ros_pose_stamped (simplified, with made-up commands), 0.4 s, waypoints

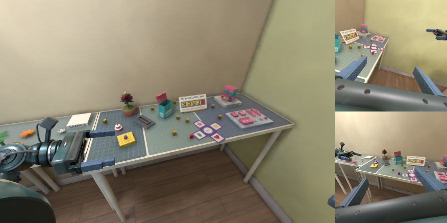R 317 -245 982, 59 80 -13, 81 -56 17, 110. L 315 260 906, 57 -81 -16, -81 -58 5, 110. Base. Camera 114 25 1203, 80 23 -56, 28 -96 0
right_pose: {position: {x: 0.3174, y: -0.2453, z: 0.9818}, orientation: {x: -0.639, y: -0.398, z: -0.612, w: 0.244}}
right_gripper: {position: 0.1100}
left_pose: {position: {x: 0.3152, y: 0.2599, z: 0.9056}, orientation: {x: 0.682, y: -0.336, z: 0.569, w: 0.314}}
left_gripper: {position: 0.1100}
base: {forward: 0.0000, left: 0.0000, turn_left: 0.000}

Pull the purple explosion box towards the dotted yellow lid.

right_pose: {position: {x: 0.3175, y: -0.2457, z: 0.9816}, orientation: {x: -0.639, y: -0.397, z: -0.612, w: 0.244}}
left_pose: {position: {x: 0.3153, y: 0.2595, z: 0.9057}, orientation: {x: 0.682, y: -0.336, z: 0.569, w: 0.313}}
base: {forward: 0.0123, left: -0.0403, turn_left: 0.197}
